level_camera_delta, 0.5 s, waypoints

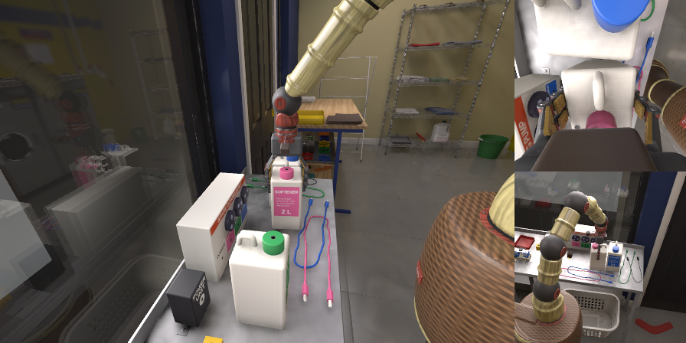R 79 399 697, 0 100 0, 99 0 -13, 97. Camera 539, -2 44 90, 100 5 0

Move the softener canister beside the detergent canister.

R501499500500500500527
